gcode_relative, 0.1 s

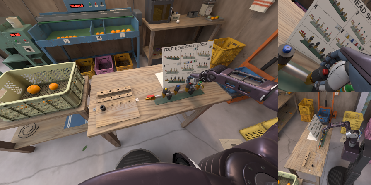R 497 -425 104, -1 0 -100, 100 -6 -1, 34, tips 12 16 104, 20 62 105, 5 62 105, -8 33 52, -18 33 46. Base. Head -9 52. Camera 124 -16 570, 61 -10 -79, -16 -99 0

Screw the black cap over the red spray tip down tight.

G91 G1 X0.3 Y-0.3 Z0.1 A0.0 B-0.1 C8.0 S34.4
M100 (little) -0.2 0.0 0.9
